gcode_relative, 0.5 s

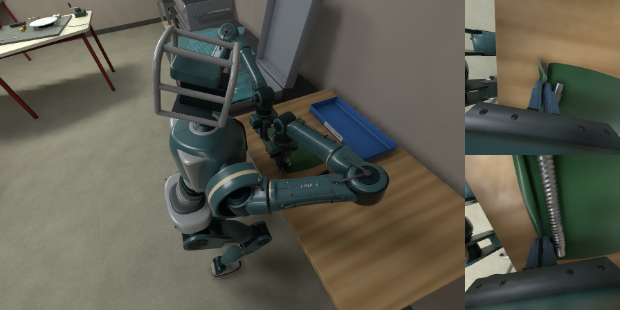R 280 -63 13, 0 -1 -100, 100 -3 0, 6. L 287 105 13, -1 0 -100, 100 -5 -1, 6. Base. Camera -44 -518 710, 18 62 -76, 93 -36 -7

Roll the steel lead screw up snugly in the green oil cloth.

T1 G91 G1 X3.8 Y-1.5 Z15.5 A0.0 B0.0 C0.0 S4.6
T2 G91 G1 X4.1 Y-1.1 Z15.6 A0.1 B0.4 C0.0 S5.3
M100 (base) 0.3 0.0 0.0
